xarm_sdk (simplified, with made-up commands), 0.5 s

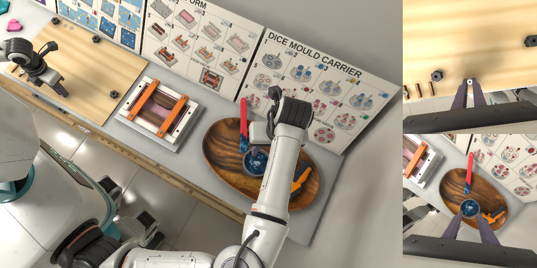R 514 -363 212, 0 0 -100, 63 -78 0, 45. L 283 364 21, 0 0 -100, 18 -98 0, 14. Base. Camera 238 -361 962, 25 21 -94, 64 -77 0
right.set_servo_cartesian([514.5, -363.4, 211.8, 179.9, 0.2, 38.8])
right.set_gripper_position(297)
left.set_servo_cartesian([283.1, 363.6, 20.9, -180.0, -0.1, 10.4])
left.set_gripper_position(96)
base.move(0.0, 0.0, 0.0)

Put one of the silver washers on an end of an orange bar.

right.set_servo_cartesian([514.7, -363.3, 212.1, 179.9, 0.2, 38.8])
left.set_servo_cartesian([282.8, 363.1, 33.9, -180.0, -0.1, 10.4])
left.set_gripper_position(76)
